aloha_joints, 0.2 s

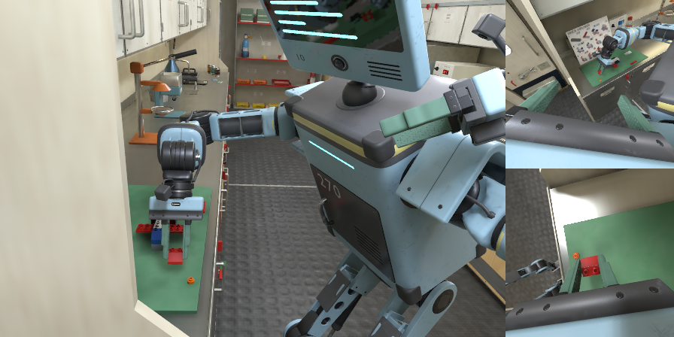R joints 104 33 -80 108 -100 71 2, 496 -44 71, 14 40 -91, 95 -32 1, 30. L joints 52 85 52 140 -50 81 3, 252 262 418, 64 -59 -50, -77 -53 -36, 110. Torso joints 416. Base. Camera 619 610 551, -38 -84 -39, -92 39 5
[0.901, 1.486, 0.900, 2.448, -0.877, 1.417, 0.051, 1.00, 1.810, 0.582, -1.397, 1.885, -1.743, 1.246, 0.031, 0.28, 0.416, 0.000, 0.000, 0.000]

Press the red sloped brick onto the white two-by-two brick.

[0.902, 1.488, 0.900, 2.447, -0.876, 1.416, 0.051, 1.00, 1.821, 0.722, -1.368, 1.946, -1.670, 1.261, -0.051, 0.00, 0.415, 0.000, 0.000, 0.000]
